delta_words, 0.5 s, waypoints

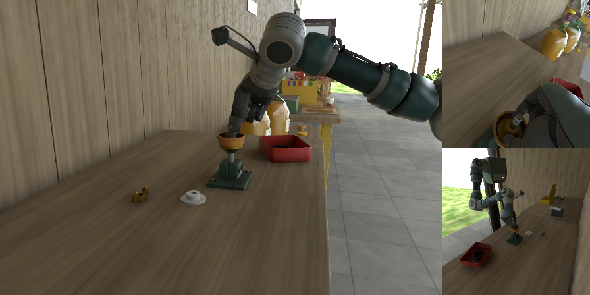R 24 159 706, -32 95 1, -1 -1 100, 12, tips 15 28 123, 15 66 125, 7 45 63, -10 43 56, -22 41 51. Camera 269, 0 26 96, 100 -1 0

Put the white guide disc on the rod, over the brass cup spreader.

R left 19 up 67 near 25 ccw 2 open 10t500493501i500508500m500499509r500497505l501498505
